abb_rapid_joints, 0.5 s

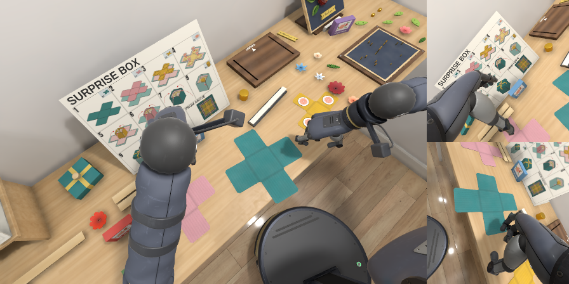R joints 66 28 -75 121 61 -80 30, 393 6 72, -12 -15 -98, 52 83 -20, 31, tips 16 15 108, 16 79 108, 6 43 74, -10 40 66, -21 39 59. L joints 38 62 -10 119 62 -97 30, 493 362 216, 0 0 -100, -100 0 0, 96, tips 15 12 123, 21 -106 124, 4 -106 125, -13 -107 122, -28 -104 102. Torso joints 634. Base. Camera 263 346 653, 40 -9 -91, -36 -93 -6
T_ROB_R: MoveAbsJ [66.0,27.6,-75.0,120.8,61.4,-80.5,30.3], vmax, fine, tool0;
T_ROB_R: g_MoveTo 31.3;
T_ROB_R: Set_thumb [16.1,14.7,107.5];
T_ROB_R: Set_index [16.0,78.6,107.7];
T_ROB_R: Set_middle [6.4,43.3,74.3];
T_ROB_R: Set_ring [-9.7,40.2,65.9];
T_ROB_R: Set_little [-21.3,39.4,59.2];
T_ROB_L: MoveAbsJ [38.2,62.1,-9.5,118.9,61.7,-96.7,29.9], vmax, fine, tool0;
T_ROB_L: g_MoveTo 96.0;
T_ROB_L: Set_thumb [15.1,12.0,123.1];
T_ROB_L: Set_index [21.1,-105.7,124.2];
T_ROB_L: Set_middle [4.0,-106.2,125.3];
T_ROB_L: Set_ring [-12.5,-106.9,121.5];
T_ROB_L: Set_little [-28.1,-104.4,102.2];
Set_torso [634.2];
Set_base [0.0,0.0,0.0];

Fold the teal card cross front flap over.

T_ROB_R: MoveAbsJ [69.8,17.3,-76.6,116.8,72.8,-82.3,18.2], vmax, fine, tool0;
T_ROB_R: g_MoveTo 31.7;
T_ROB_R: Set_thumb [16.0,14.7,107.5];
T_ROB_R: Set_index [16.0,78.6,107.8];
T_ROB_R: Set_middle [6.4,43.3,74.4];
T_ROB_R: Set_ring [-9.8,41.0,65.2];
T_ROB_R: Set_little [-21.1,39.3,59.2];
T_ROB_L: MoveAbsJ [38.0,62.1,-9.4,118.9,61.7,-96.6,29.9], vmax, fine, tool0;
